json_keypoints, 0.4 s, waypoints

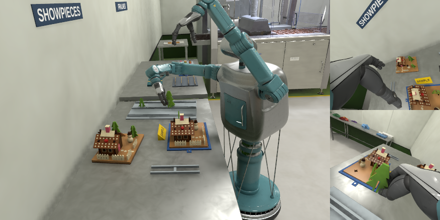R 506 -224 128, -31 21 -93, 49 87 3, 2, tips 15 38 124, 21 55 125, 4 54 126. L 496 9 525, 6 0 -100, -100 0 -6, 96, tips 15 12 123, 21 -106 124, 4 -106 125. Base. Camera 1139 1128 711, -38 -84 -39, -90 44 -6
{"right": {"points": [542.8, -248.6, 239.8, 500.8, -233.1, 127.9, 511.5, -214.3, 128.6], "thumb": [15.2, 37.8, 123.8], "index": [21.5, 54.7, 125.0], "middle": [4.5, 54.3, 125.6]}, "left": {"points": [488.7, 9.2, 644.3, 438.1, 9.3, 521.0, 553.9, 9.4, 528.1], "thumb": [15.2, 12.0, 123.1], "index": [21.2, -105.7, 124.2], "middle": [4.1, -106.2, 125.3]}, "base": [0.0, 0.0, 0.000]}

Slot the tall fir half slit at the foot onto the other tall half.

{"right": {"points": [546.1, -123.1, 262.6, 505.1, -105.9, 150.7, 514.5, -88.3, 151.8], "thumb": [15.9, 46.1, 121.0], "index": [21.0, 49.6, 123.0], "middle": [3.8, 51.4, 124.3]}, "base": [0.1, 0.0, 0.000]}
